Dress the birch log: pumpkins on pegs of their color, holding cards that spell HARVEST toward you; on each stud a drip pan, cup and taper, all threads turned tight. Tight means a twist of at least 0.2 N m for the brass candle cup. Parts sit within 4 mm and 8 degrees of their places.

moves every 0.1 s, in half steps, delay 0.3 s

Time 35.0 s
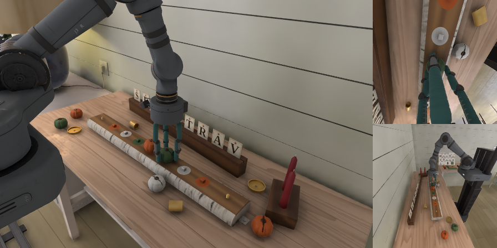C529 R488623421500600500516500401052e464497408

R500500500
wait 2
R500474500500500500505
R504446495500498500500
R519434481500496500500
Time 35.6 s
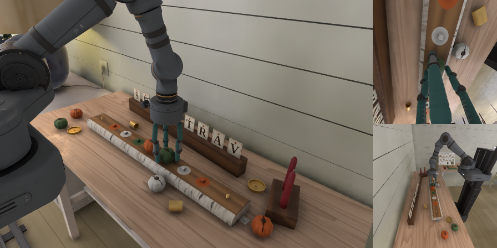C529 R488623421500600500516500401059e464497408

R538438466500494500507
R557460451499494503500
R571486439499494503500
R576504434
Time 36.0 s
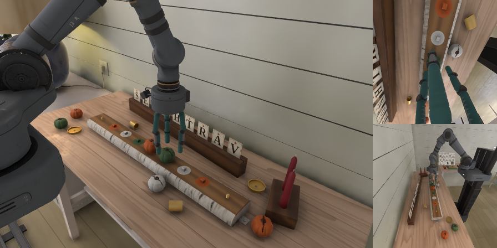C529 R490614420501600500517500402064e461491404

R576510434500496500500
R573512433500494500500
R573512433499494498500
R574512435499496498500
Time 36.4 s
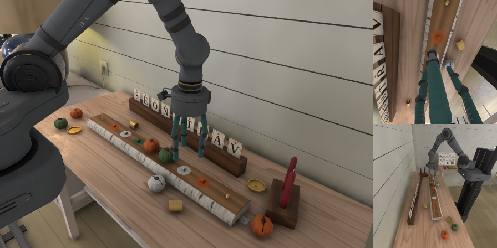C529 R505609407500600500521500402071e470489395

R572512436500496500500
R574512435502496499500
R574512435501496497500
R573512433499496498500
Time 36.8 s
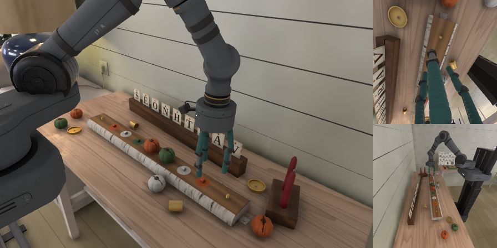C529 R523612390499600500526500403071e483493386

R574512435499494498500
R574512435
R570514437502496499500
R556520449502496499500e535540463
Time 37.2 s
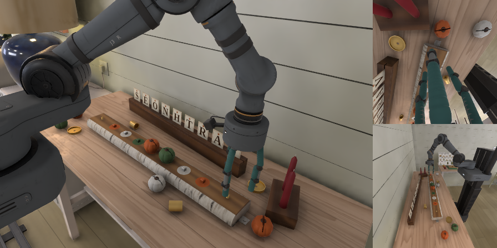C529 R539614375499600500529500404071e495499376

R540526465501496497500e523536476
R519518485
R505504497499500498500
hold
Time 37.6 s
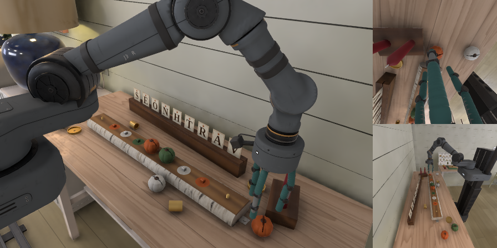C529 R553618363499600501532501405071e506507366

hold
R501526497
R502550495
R502556495
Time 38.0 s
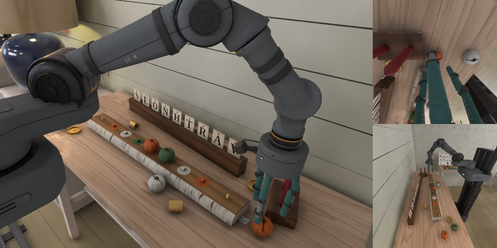C529 R554620361500600500533500406071e508510364

R501550497500500500477
R500538500
R498524501
R500510500
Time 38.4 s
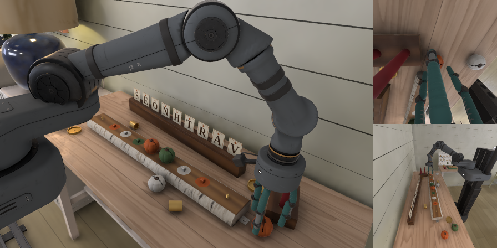C529 R555630360500600500533500405071e511515364

hold
R500500500
hold
hold
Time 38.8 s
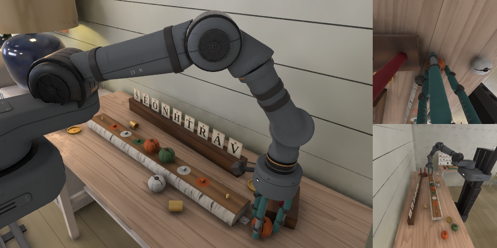C529 R554634361500600500533500406052e512520364

hold
R500478500500494500500
R497454504500486500500
R487442509500476500500
R480444518500468500500
R472456524500466500500
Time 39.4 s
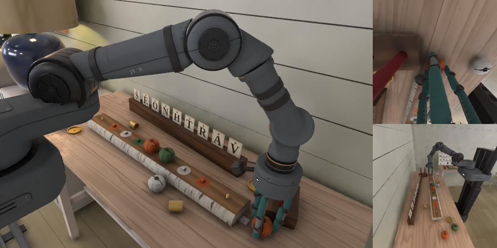C529 R555633361500600500534500406051e512518364

R466468530501466502500
R462476534499464503500
R456482540498464501500
R450488546500464500500
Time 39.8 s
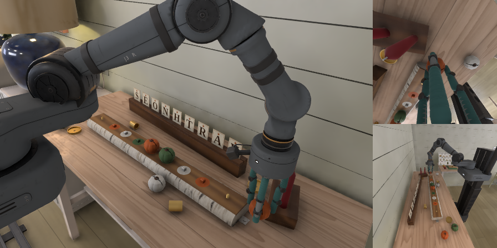C529 R550621364501600500554500416051e506507366

R446490547501464502500
R444490548501466502500
R444490548500466500500
R444490548500464500500
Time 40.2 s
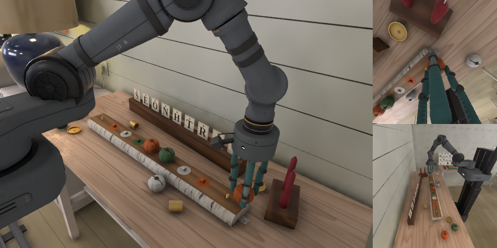C529 R542617372501600500573499432051e499500373

R446492547499464503500
R451494545499464503500
R457498539501466502500
R464506531501472502500
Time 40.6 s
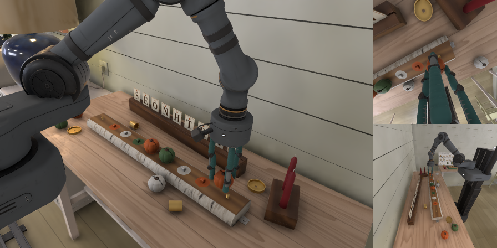C529 R528614384501600500590499457051e491494380

R472512524500478500500
R484510513500488500500
R495504503
R502500499
